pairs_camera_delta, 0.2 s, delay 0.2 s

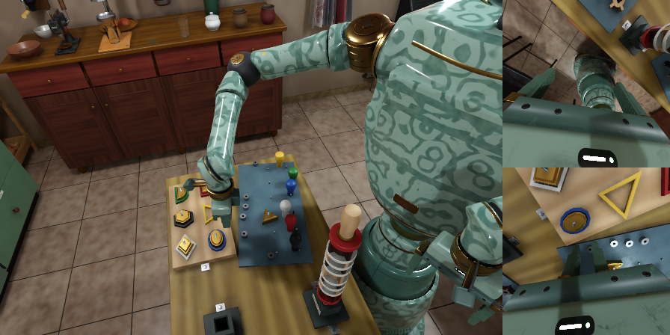R -70 147 866, 6 71 70, -3 -70 71, 22. L 358 234 574, 3 72 69, -63 -52 58, 110. Base. Camera 810, -6 -71 -70

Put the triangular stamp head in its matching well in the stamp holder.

R: position x=+93 y=-28 z=+39 rotation rx=+0.3 ry=-1.4 rz=-1.6 | L: position x=+0 y=+0 z=+0 | base forward=+0 left=+0 turn_left=+0.0
